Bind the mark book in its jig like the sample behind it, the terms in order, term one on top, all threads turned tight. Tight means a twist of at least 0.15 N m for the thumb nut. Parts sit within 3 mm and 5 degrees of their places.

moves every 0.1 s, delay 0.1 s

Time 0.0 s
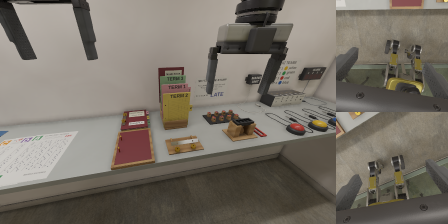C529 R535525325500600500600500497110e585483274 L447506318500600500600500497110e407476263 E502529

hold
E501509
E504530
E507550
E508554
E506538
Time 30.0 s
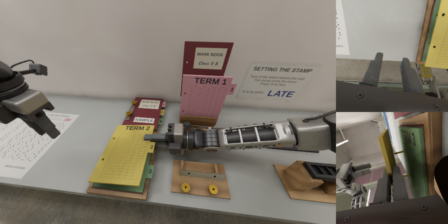C542 R476591321401510510510599498006e590550294 L417569308500600500596500473032e369524255 E504542

R500506500
R500505500
R500503501500500500500
R500502501500500499500
R500501500
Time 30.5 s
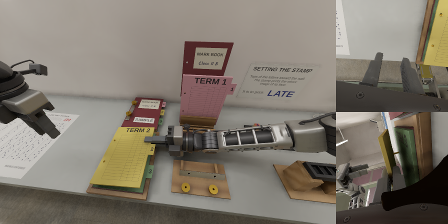C542 R476594321401511510511599498006e589551294 L417569308500600500596500473032e369524255 E504542

R499501499500500499500
R499501499499500499500
R500502500499500498500
R500502501500500497500
R499502500500500498500
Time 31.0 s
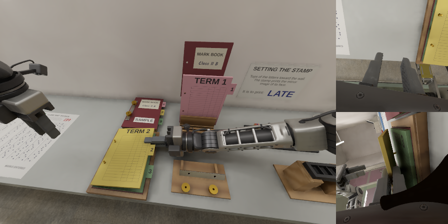C542 R476595321402515510515599498006e589550295 L417569308500600500596500473032e369524255 E504542

hold
R500501500
hold
hold
R500500500500500499517
hold
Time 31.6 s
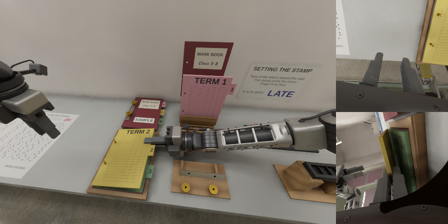C542 R476596321402516510516599498006e589550295 L417569308500600500596500473032e369524255 E504542

hold
hold
hold
hold
R508499499
R518499498
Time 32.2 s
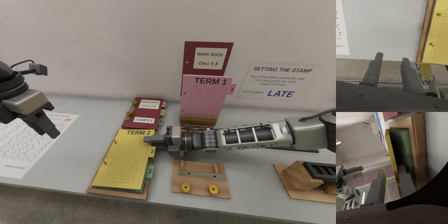C542 R477596320402517510517599498023e590549295 L417569307500600500596500473032e369524255 E504542

R528498497
R533495496502500501500
R536482494509499501500
R536468491517497502500
R539457490524497502500
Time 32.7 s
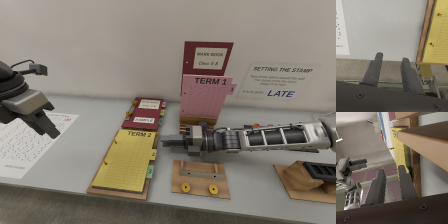C542 R493590318402515511515599507023e600543289 L417569308500600500596500473032e369524255 E504542

R543453491529497502500
R548454493533496501500
R552458496534496501500
R556464499534497500500
R560469502535498499500
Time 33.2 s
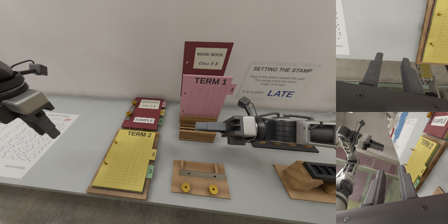C542 R519566315401506511511579561023e618530268 L417569308500600500596500473032e369524255 E504542

R561472505535498499500
R560475510535498499500
R551482523534499499500
R538491536532499498500
R518502546526499498500
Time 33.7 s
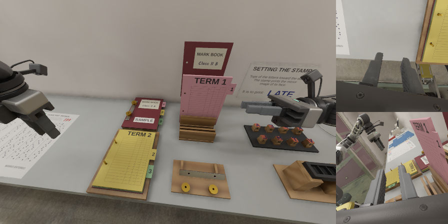C542 R549554322401501510510526596023e625530250 L417569308500600500596500473032e369524255 E504542

R503509549518500499500
R496510539511500500500
R496507526507500500500
R497504513
R498501504501501500500
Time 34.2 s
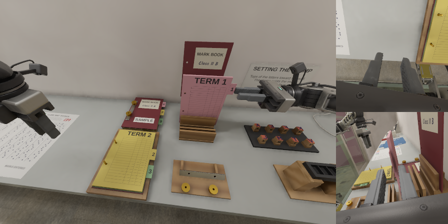C542 R551558341400500509509500600023e617532270 L417569307500600500596500473032e369524255 E504542

R500500501
hold
R499501501500500500506
R493501501
R487502502e498498505
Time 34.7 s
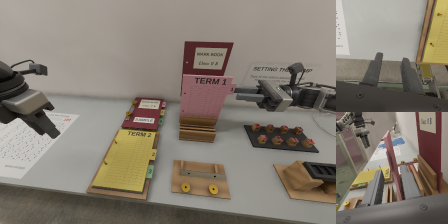C542 R550558342400500510510499600029e617532270 L417569308500600500596500473032e369524255 E504542

R482503502e497498507
R479503503e495500508
R480503503e496500507
R484502502499500499500
R492501501
